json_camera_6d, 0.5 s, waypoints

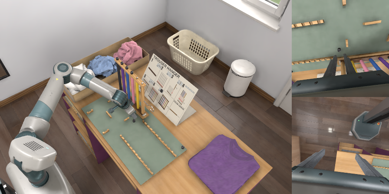R 119 590 976, 0 63 78, -62 -61 49, 128. L -82 117 1652, 26 44 86, -62 -61 50, 28. Base. Camera 1442, 0 -63 -78
{"right": {"position": [0.119, 0.590, 0.976], "rotation": [-0.786, 0.480, -0.390, -0.618, -0.613, 0.492], "gripper": 0.128}, "left": {"position": [-0.082, 0.117, 1.652], "rotation": [-0.741, 0.661, -0.114, -0.619, -0.608, 0.497], "gripper": 0.028}, "base": [0.000, 0.000, 0.000]}

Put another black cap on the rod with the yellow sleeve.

{"right": {"position": [0.119, 0.590, 0.976], "rotation": [-0.786, 0.480, -0.390, -0.618, -0.612, 0.492], "gripper": 0.128}, "left": {"position": [-0.077, 0.149, 1.693], "rotation": [-0.739, 0.666, -0.106, -0.619, -0.609, 0.496], "gripper": 0.028}, "base": [0.000, 0.000, -0.001]}
